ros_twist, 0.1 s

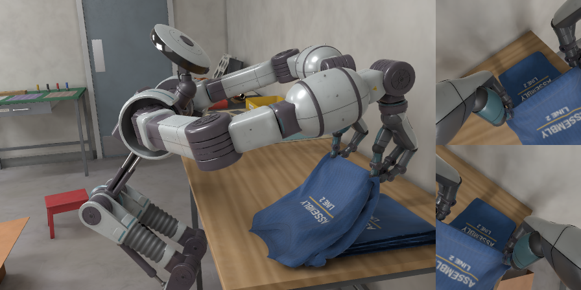R 780 -472 209, -43 -16 -89, 84 30 -46, 0, tips 22 45 154, 30 62 155, 9 62 155. L 700 -280 200, -44 -16 -88, -83 -31 47, 0, tips 22 -47 153, 30 -64 155, 7 -62 153. Base. Camera 540 -1544 608, -16 95 -28, 99 15 -5

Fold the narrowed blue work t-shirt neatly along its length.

right_twist: {linear: {x: -0.035, y: -0.011, z: 0.038}, angular: {x: 0.00, y: 0.00, z: 0.00}}
right_gripper: {position: 0.000}
right_thumb: {thumb_x: 0.000, thumb_y: 0.000, thumb_z: 0.000}
right_index: {index_x: 0.000, index_y: 0.000, index_z: 0.000}
right_middle: {middle_x: 0.000, middle_y: 0.000, middle_z: 0.000}
left_twist: {linear: {x: -0.034, y: -0.012, z: 0.039}, angular: {x: 0.00, y: 0.00, z: 0.00}}
left_gripper: {position: 0.000}
left_thumb: {thumb_x: 0.000, thumb_y: 0.000, thumb_z: 0.000}
left_index: {index_x: 0.000, index_y: 0.000, index_z: 0.000}
left_middle: {middle_x: 0.000, middle_y: 0.000, middle_z: 0.000}
cmd_vel: {linear: {x: 0.000, y: 0.000}, angular: {z: 0.00}}
